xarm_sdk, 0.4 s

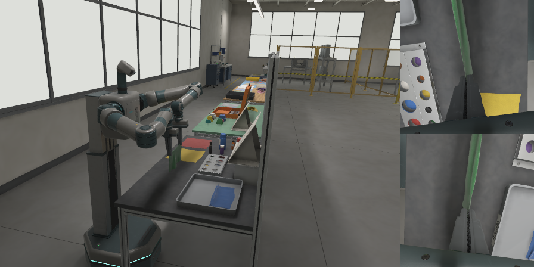R 437 -141 186, 9 0 -100, 100 -1 9, 2. L 439 78 187, 9 0 -100, -100 1 -9, 2. Base. Camera 990 -1729 832, -21 93 -29, 97 23 3
right.set_servo_cartesian([437.3, -140.6, 185.9, 175.0, -0.2, 89.6])
right.set_gripper_position(14)
left.set_servo_cartesian([439.0, 78.3, 186.7, -175.1, 0.0, -90.5])
left.set_gripper_position(14)
base.move(0.0, 0.0, 0.0)

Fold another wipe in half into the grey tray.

right.set_servo_cartesian([485.5, -222.7, 187.4, 170.3, -0.1, 89.1])
right.set_gripper_position(6)
left.set_servo_cartesian([488.7, -3.0, 188.3, -170.2, -0.2, -90.7])
left.set_gripper_position(0)
base.move(-0.1, 0.0, 0.0)
